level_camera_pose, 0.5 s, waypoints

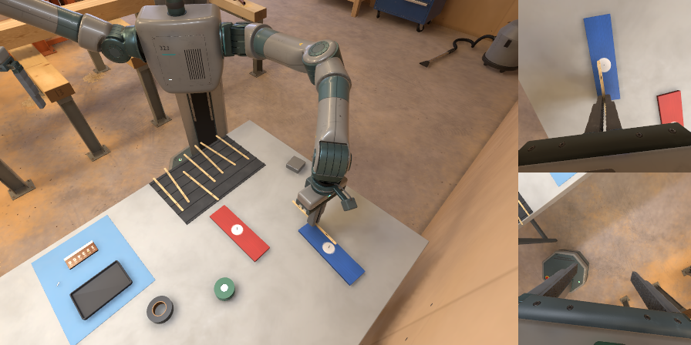R -724 520 690, 0 100 0, -100 0 -8, 128. L 155 713 409, 0 100 0, -80 0 -60, 6. Base. Camera 1608, 0 77 63, 100 0 0
R319630423500600500400500492128 L539678352500600500420500440006 B500500500

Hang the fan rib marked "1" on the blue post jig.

L538679351500600500420500440005
